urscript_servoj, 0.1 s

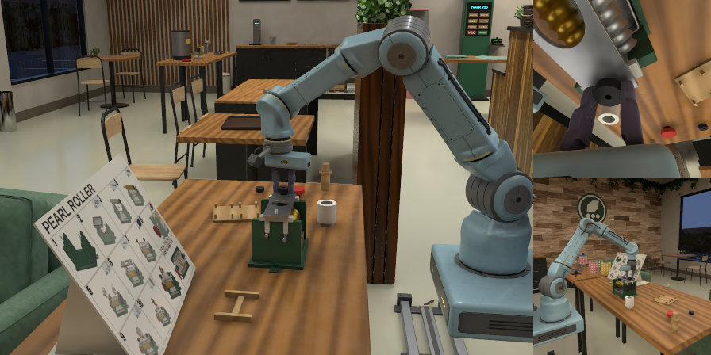R joints -24 33 -40 99 6 68 63, 563 -27 143, -1 0 -100, 96 -27 -1, 27. Torso joints 497. Base. Camera 399 1298 547, 14 -95 -27, -99 -14 0
servoj([-0.4232, 0.5786, -0.6930, 1.7252, 0.0987, 1.1837, 1.0995])
rq_move(160)
set_torso([0.497])
set_base([0.000, 0.000, 0.0000])

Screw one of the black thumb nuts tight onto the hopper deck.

servoj([-0.4576, 0.5991, -0.7613, 1.7286, 0.1345, 1.1998, 1.2752])
rq_move(255)
